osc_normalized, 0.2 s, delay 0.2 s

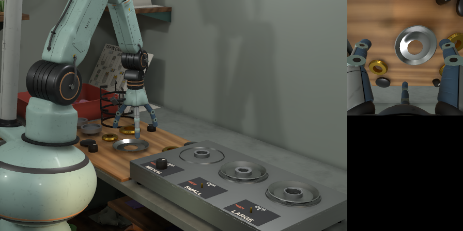R 339 133 98, -1 -1 -100, 51 86 -1, 142, tips 0 -84 145, 73 42 145, -73 42 145. Base. Camera -638 -1339 673, 59 75 -29, 79 -61 1

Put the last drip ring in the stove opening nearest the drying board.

[0.001, 0.035, -0.069, 0.000, 0.000, 0.000, -1.00, 0.000, 0.000, 0.000, 0.000, 0.000, 0.000, 0.000, 0.000, 0.000, 0.000, 0.000, 0.000]
